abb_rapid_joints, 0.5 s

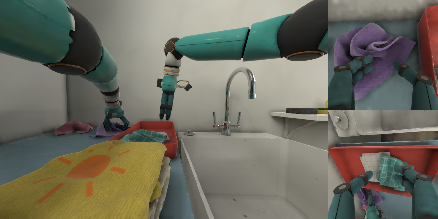R joints 108 36 -64 67 81 -86 -122, 642 -31 125, 27 13 -95, -96 9 -26, 46, tips 0 -32 146, 12 31 146, -12 31 147. L joints 113 0 113 42 -86 -53 62, 789 215 33, 53 7 -84, -8 -99 -12, 46, tips 0 32 145, 12 -31 146, -12 -31 146. Torso joints 436. Base. Head -3 3. Camera 195 -5 162, 100 -5 -5, -5 -100 0
T_ROB_R: MoveAbsJ [107.9,36.4,-63.7,67.4,81.0,-85.8,-122.0], vmax, fine, tool0;
T_ROB_R: g_MoveTo 45.6;
T_ROB_R: Set_thumb [0.0,-32.0,145.6];
T_ROB_R: Set_index [11.5,30.5,146.3];
T_ROB_R: Set_middle [-11.5,30.9,146.6];
T_ROB_L: MoveAbsJ [113.1,-0.1,112.6,41.6,-85.9,-52.9,62.4], vmax, fine, tool0;
T_ROB_L: g_MoveTo 45.7;
T_ROB_L: Set_thumb [0.0,32.0,145.2];
T_ROB_L: Set_index [11.5,-30.9,146.4];
T_ROB_L: Set_middle [-11.5,-30.8,146.2];
Set_torso [436.5];
Set_base [0.0,0.0,0.0];
Set_head [-2.9,2.8];

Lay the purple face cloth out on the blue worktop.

T_ROB_R: g_MoveTo 45.8;
T_ROB_R: Set_thumb [0.0,-31.8,145.5];
T_ROB_R: Set_index [11.5,30.9,146.7];
T_ROB_R: Set_middle [-11.5,31.3,147.0];
T_ROB_L: MoveAbsJ [111.9,0.4,112.3,40.0,-85.8,-52.1,63.3], vmax, fine, tool0;
T_ROB_L: g_MoveTo 45.9;
T_ROB_L: Set_thumb [0.0,32.1,144.9];
T_ROB_L: Set_index [11.5,-31.0,146.3];
T_ROB_L: Set_middle [-11.5,-31.7,146.7];
Set_base [-0.1,0.1,0.0];
Set_head [-2.8,2.9];
